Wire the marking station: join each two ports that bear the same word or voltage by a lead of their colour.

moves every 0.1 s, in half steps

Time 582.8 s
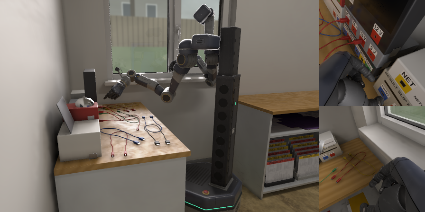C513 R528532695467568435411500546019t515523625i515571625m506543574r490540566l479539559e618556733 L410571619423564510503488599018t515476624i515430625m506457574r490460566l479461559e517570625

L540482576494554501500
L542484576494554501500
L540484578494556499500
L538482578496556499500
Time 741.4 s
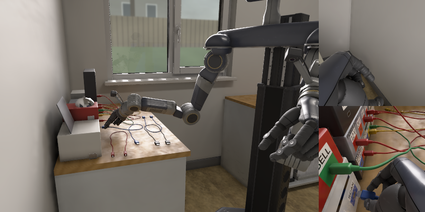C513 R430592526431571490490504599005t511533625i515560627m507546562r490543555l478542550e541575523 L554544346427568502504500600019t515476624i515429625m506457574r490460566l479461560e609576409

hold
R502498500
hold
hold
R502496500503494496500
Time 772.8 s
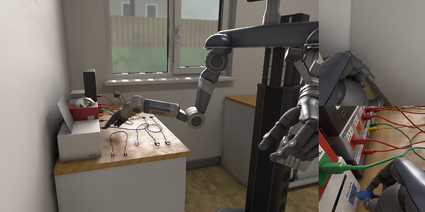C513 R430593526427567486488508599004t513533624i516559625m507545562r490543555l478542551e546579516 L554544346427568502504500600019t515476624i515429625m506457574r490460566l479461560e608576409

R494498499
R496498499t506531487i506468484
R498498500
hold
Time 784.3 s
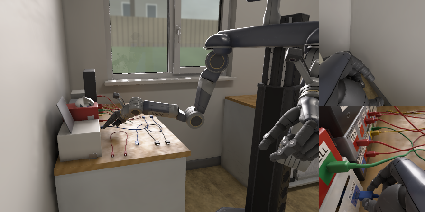C513 R429592526426566490488503599005t515532624i516558625m507545562r490543555l478542551e545578516 L554544346427568502504500600019t515476624i515429625m506457574r490460566l479461560e608576409

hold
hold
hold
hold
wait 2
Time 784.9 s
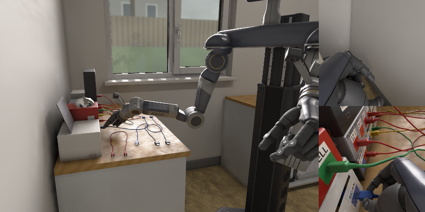C513 R429592526426566490488503599005t515532624i516558625m507545562r490543555l478542551e545578516 L554544346427568502504500600019t515476624i515429625m506457574r490460566l479461560e608576409

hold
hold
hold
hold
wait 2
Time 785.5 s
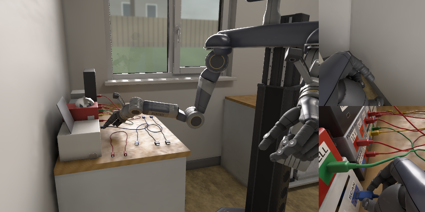C513 R429592526426566490488503599005t515532624i516558625m507545562r490543555l478542551e545578516 L554544346427568502504500600019t515476624i515429625m506457574r490460566l479461560e608576409

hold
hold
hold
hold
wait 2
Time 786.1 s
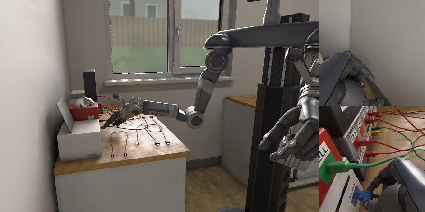C513 R429592526426566490488503599005t515532624i516558625m507545562r490543555l478542551e545578516 L554544346427568502504500600019t515476624i515429625m506457574r490460566l479461560e608576409

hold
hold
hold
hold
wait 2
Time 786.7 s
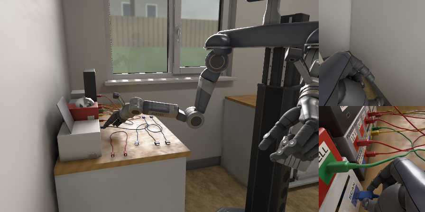C513 R429592526426566490488503599005t515532624i516558625m507545562r490543555l478542551e545578516 L554544346427568502504500600019t515476624i515429625m506457574r490460566l479461560e608576409

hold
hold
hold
R500498498506500501500
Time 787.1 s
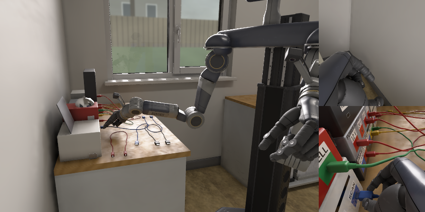C513 R429592526426566490488503599005t515532624i516558625m507545562r490543555l478542551e545578516 L554544346427568502504500600019t515476624i515429625m506457574r490460566l479461560e608576409

R500498498510500503500
R498500498
R496500497
hold
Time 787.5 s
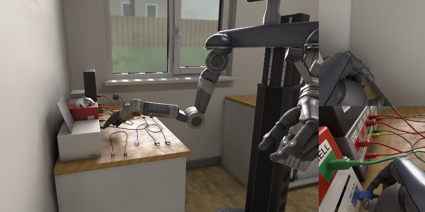C513 R428592526425566493489498599005t515532624i516558625m507545562r490543555l478542551e545578516 L554544345427568502504500600019t515476624i515429625m506457574r490460566l479461560e608576409

R498500498
R499500496
R499498496
R498496498
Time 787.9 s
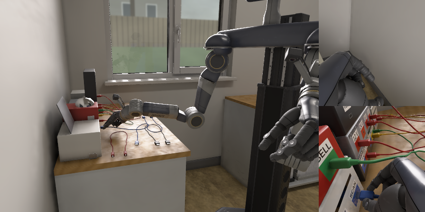C513 R428593525425565493489498599005t514532624i516558625m507545562r490543555l478542551e545578515 L554544345427568502504500600019t515476624i515429625m506457574r490460566l479461560e608576409

R498496500
hold
R498500502
R498500500
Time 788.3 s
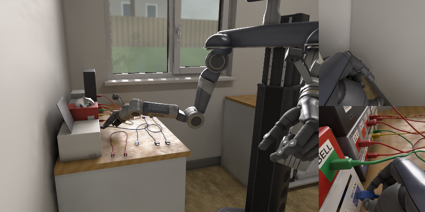C513 R428592526425565492488498599005t513532624i516558625m507545562r490543555l478542551e545578516 L554544345427568502504500600019t515476624i515429625m506457574r490460566l479461560e608576409

hold
R498498498498502500500
R498498498496504499500
R498498498
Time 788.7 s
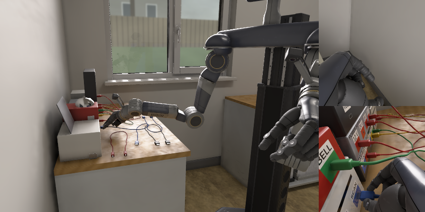C513 R428592525425566493490499600005t513532624i516558625m507545562r490543555l478542551e544578515 L554544345427568502504500600019t515476624i515429625m506457574r490460566l479461560e608576409

hold
hold
hold
hold
hold
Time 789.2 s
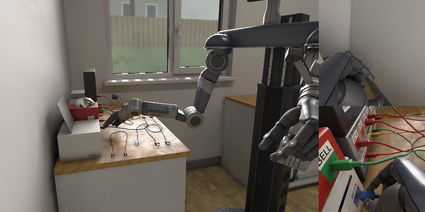C513 R428592525425566493490500600004t512532624i516558625m507545562r490543555l478542551e544578515 L554544345427568502504500600019t515476624i515429625m506457574r490460566l479461560e608576409

hold
hold
hold
hold
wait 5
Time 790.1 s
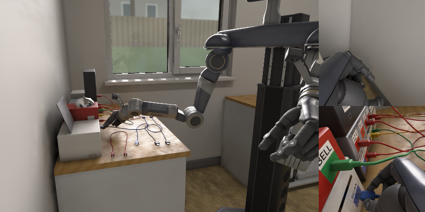C513 R428592525425566493490500600004t511533624i516558625m507545562r490543555l478542551e544578515 L554544345427568502504500600019t515476624i515429625m506457574r490460566l479461560e608576409

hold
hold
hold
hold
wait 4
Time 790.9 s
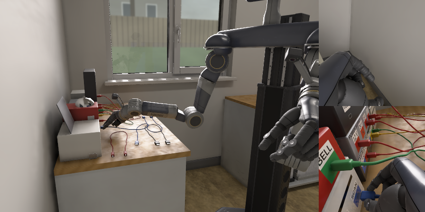C513 R428592525425566493490500600004t511533624i516558625m507545562r490543555l478542551e544578515 L554544345427568502504500600019t515476624i515429625m506457574r490460566l479461560e608576409

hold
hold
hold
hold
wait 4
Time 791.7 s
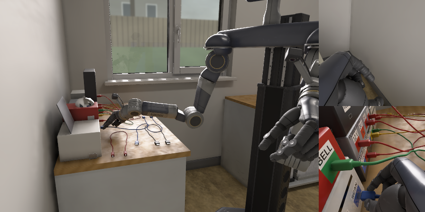C513 R428592525425566493490500600004t511533624i516558625m507545562r490543555l478542551e544578515 L554544345427568502504500600019t515476624i515429625m506457574r490460566l479461560e608576409

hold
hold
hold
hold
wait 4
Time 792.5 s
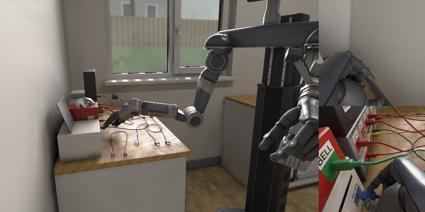C513 R428592525425566493490500600004t510533624i516558625m507545562r490543555l478542551e544578515 L554544345427568502504500600019t515476624i515429625m506457574r490460566l479461560e608576409

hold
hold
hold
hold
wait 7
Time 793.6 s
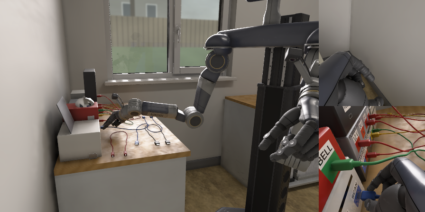C513 R428592525425566493490500600004t510533624i516558625m507545562r490543555l478542551e544578515 L554544345427568502504500600019t515476624i515429625m506457574r490460566l479461560e608576409

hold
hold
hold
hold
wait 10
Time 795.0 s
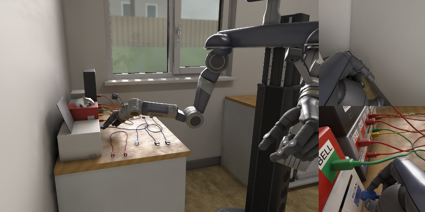C513 R428592525425566493490500600004t510533624i516558625m507545562r490543555l478542551e544578515 L554544345427568502504500600019t515476624i515429625m506457574r490460566l479461560e608576409

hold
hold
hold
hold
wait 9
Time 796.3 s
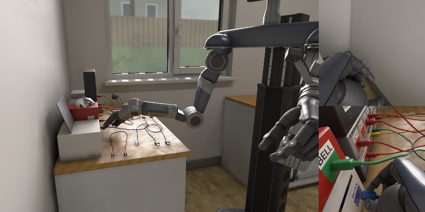C513 R428592525425566493490500600004t510533624i516559625m507545562r490543555l478542551e544578515 L554544345427568502504500600019t515476624i515429625m506457574r490460566l479461560e608576409

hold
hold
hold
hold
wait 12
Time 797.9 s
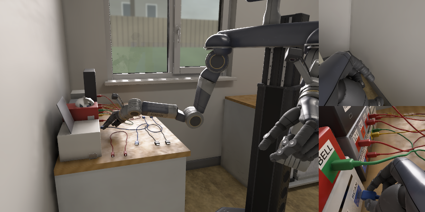C513 R428592525425566493490500600004t510533624i516559625m507545562r490543555l478542551e544578515 L554544345427568502504500600019t515476624i515429625m506457574r490460566l479461560e608576409

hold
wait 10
R504498501
R506498503t508530488i506470486
R506500503t508528489i505472487
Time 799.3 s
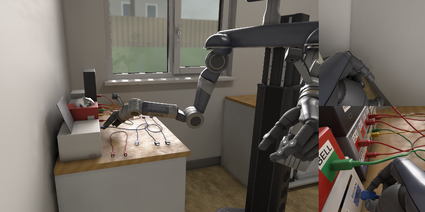C513 R428592525425566493490500600004t510533624i516559625m507545562r490543555l478542551e544578515 L554544345427568502504500600019t515476624i515429625m506457574r490460566l479461560e608576409

R506500503t508527490i505473488
Rt508526490
Rt508525491i504474488
Ri504474489
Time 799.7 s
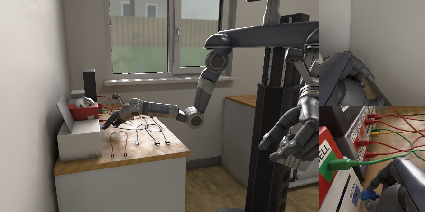C513 R428593526425566493490500600004t510533624i516559626m507545562r490543555l478542551e545578515 L554544345427568502504500600019t515476624i515429625m506457574r490460566l479461560e608576409

Ri504475489
hold
hold
Rt507525491
hold
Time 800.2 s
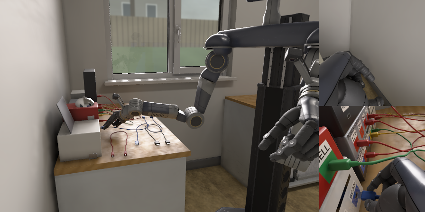C513 R428592526425566493490500600005t510532624i516559626m507545562r490543555l478542551e545578515 L554544345427568502504500600019t515476624i515429625m506457574r490460566l479461560e608576409

hold
hold
hold
hold
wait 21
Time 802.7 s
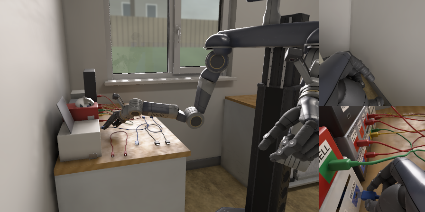C513 R428592526425566493490500600005t510533624i516559626m507545562r490543555l478542551e545578515 L554544345427568502504500600019t515476624i515429625m506457574r490460566l479461560e608576409

hold
hold
hold
hold
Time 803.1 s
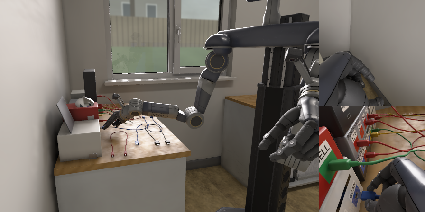C513 R428592526425566493490500600005t510533624i516559626m507545562r490543555l478542551e545578515 L554544345427568502504500600019t515476624i515429625m506457574r490460566l479461560e608576409

hold
hold
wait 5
R504500501500496500500
R508504503500492498500
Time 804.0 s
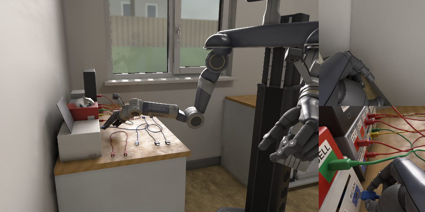C513 R428593525425566492489500599005t510533624i516559626m507545562r490543555l478542551e545578515 L554544345427568502504500600019t515476624i515429625m506457574r490460566l479461560e608576409

R509512505500486498500
R509516505500480498500
R507520505501480496500
R506520503501484496500
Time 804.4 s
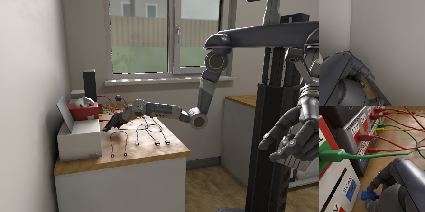C513 R430596526428568483477500597005t510533624i516559626m507545562r490543555l478542551e550580516 L554544346427568502504500600019t515476624i515429625m506457574r490460566l479461560e608576409

R504516503500490498500
R502510502500494500500
hold
hold
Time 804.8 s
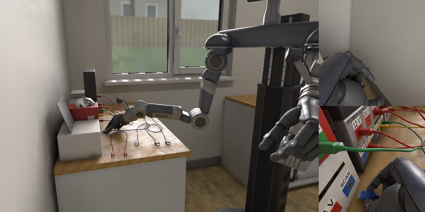C513 R430599526430568479471500596005t511532624i516559626m507545562r490543555l478542551e551580516 L555544345427568502504500600019t515476624i515429625m506457574r490460566l479461560e608576409

hold
hold
hold
Rt504519495i503481493
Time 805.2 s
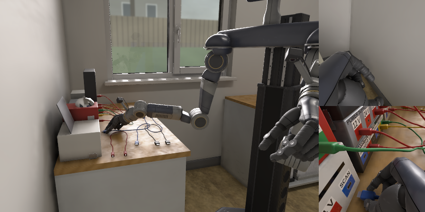C513 R430599526430568479471500596005t511532624i516559626m507545562r490543555l478542551e551580516 L554544345427568503504500600019t515476624i515429625m506457574r490460566l479461560e608576409

Rt501506498i501493498
Rt500499500i500501500
Rt500498500i500502500
R502502498t500497500i500502500
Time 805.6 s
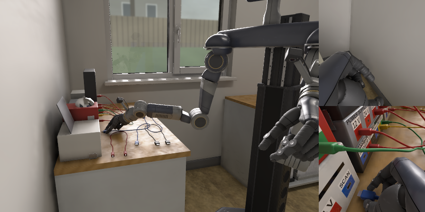C513 R430599527430568479471500596008t512531624i515562626m507545562r490543555l478542551e551580516 L554544345427568503504500600019t515476624i515429625m506457574r490460566l479461560e608576409

R502502498t500495500i500503499
Rt501493500i500506499m500499505r500498504l500498504
Rt502492500m500499504l500499503
Ri500503500m500499508r500498507l501498506
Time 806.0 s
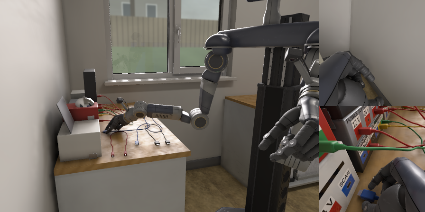C513 R430599526430568479471500596015t514526624i515567625m507544566r490541558l478540554e551580516 L554544345427568502504500600019t515476624i515429625m506457574r490460566l479461560e608576409

Rt502496501m500500504r500500504
Rr500500503l500500503
Rt500502501m500500502r500500502l500500502
Rt500504500r500500502l500500502
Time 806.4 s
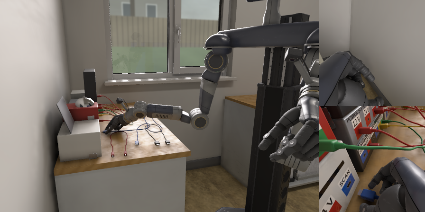C513 R430599526430568479471500596018t515523625i516568626m507544570r490541563l478539558e551580516 L554544345427568502504500600019t515476624i515429625m506457574r490460566l479461560e608576409

R506498503t500505500m499500502r500500502
R512498504m499500502r500500502
R518500504m500500502
R520500505500498500500i499499500m500500502r500499501
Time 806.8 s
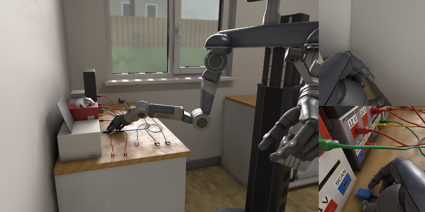C513 R433599527430568479471500596014t516527625i516568626m506544573r490541566l478539559e553581515 L554544345427568502504500600019t515476624i515429625m506457574r490460566l479461560e608576409

R517500506m500500502
R515500506t499500500
Rt499500499
hold
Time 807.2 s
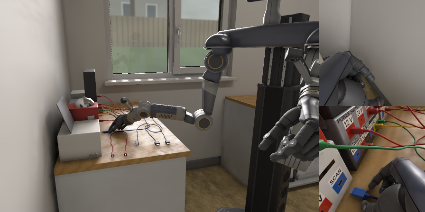C513 R435599528430568478471500596013t515527624i515567626m506543574r490540566l478539559e556581515 L554544345427568502504500600019t515476624i515429625m506457574r490460566l479461560e608576409

hold
hold
R502502498500506498500t499503501i500495500
R500502498500510498500i501494500
R500502498500510498500t500504500i501494499
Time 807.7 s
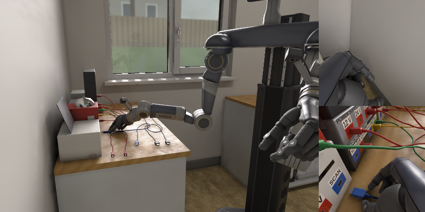C513 R435599528430569481474500597010t516529625i515563626m506544574r490540566l478539559e555581515 L554544345427568502504500600019t515476624i515429625m506457574r490460566l479461560e608576409

R500502498500508498500t499506500i500493500
Rt499506500i500495500
Ri500495500
Rt499506500i501493500
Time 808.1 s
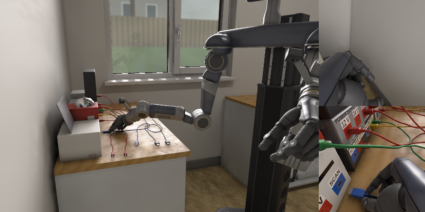C513 R435599527430569484477500597002t517534625i516557626m506544574r490540566l478539559e554581515 L554544345427568503504500600019t515476624i515429625m506457574r490460566l479461560e608576409

Rt499507499
Rt498507499i501495499
Rt498505498
Rt499511496i502489496m500500498r500500499l501500499
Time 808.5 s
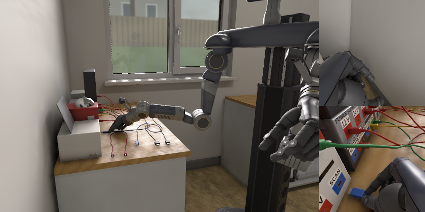C513 R435599527430569484477500597000t517537625i516554626m506544574r490540566l478539559e554581515 L554544345427568503504500600019t515476624i515429625m506457574r490460566l479461560e608576409

Rt500517494i503483494m500500497r500500497l501500497
Rt500519493i503481493m500500497
Rt499517494i502483493m500500497r500500497
Rt499510497i500490496m500500497r500500497l500500498
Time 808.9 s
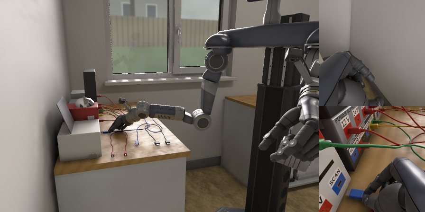C513 R435600527430569484478500597000t517538625i518552626m506544571r490540563l479539556e554581515 L554544345427568503504500600019t515476624i515429625m506457574r490460566l479461560e608576409

Rt499509497i501492497m500500497l500500498
R502496500i501492497m500500497r500501498l500501498
R504492501
R504484501502502498500m501500500l500501500
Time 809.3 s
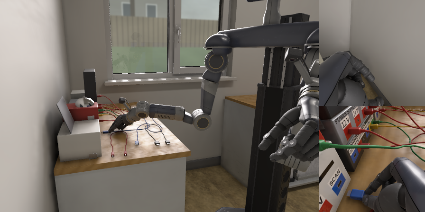C513 R435599527430570484478500597000t516538625i517553626m506544567r490541560l479540554e554581515 L554544345427568502504500600019t515476624i515429625m506457574r490460566l479461560e608576409

R502476500502506498500i501491497e486496510
R500472498504506499500m500500499r499501499l500500499
R498474500505508497500t501508498i501492497m500500497r499501498l500501498
R498480498504506499500t501509497i502490496r500501497
